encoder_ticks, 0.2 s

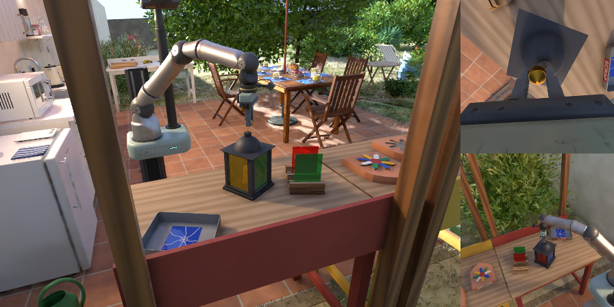R joints -51 41 -26 62 17 80 -26, 537 387 289, 0 0 -100, 81 -58 0, 27. Torso joints 545. Camera 1560 -10 649, -87 27 -41, 31 95 -4
1462,2519,1751,2752,2245,2961,1750,27,545

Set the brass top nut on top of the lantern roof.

1475,2519,1752,2760,2243,2954,1736,0,545
